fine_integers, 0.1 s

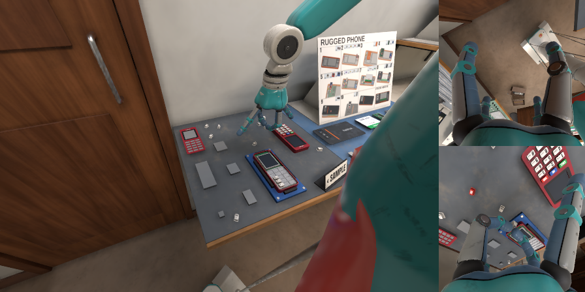R 312 -434 877, -4 0 -100, -93 36 4, 2, tips 0 -8 111, 95 0 110, 0 8 111, -92 0 113. L 452 200 1199, 0 0 -100, 0 -100 0, 126, tips 0 73 123, 73 0 123, 0 -73 123, -73 0 123. Base. Head -45 43. Camera 135 -58 1164, 52 -52 -68, -71 -71 0
31169,-43397,87736,17608,-25556,-375,241,0,-785,11090,9471,0,10998,0,796,11119,-9160,0,11256,45217,19957,119874,31406,2,-44,12610,0,7271,12312,7279,0,12308,0,-7278,12309,-7279,0,12308,0,0,0,-7844,7510

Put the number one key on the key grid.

27031,-39216,87620,17076,-25480,-828,46,0,-756,11027,9518,0,10958,0,711,11050,-9455,0,10951,45196,19949,119881,31404,1,-44,12610,0,7273,12311,7279,0,12309,0,-7278,12309,-7280,0,12308,6,1,-1,-7841,7510
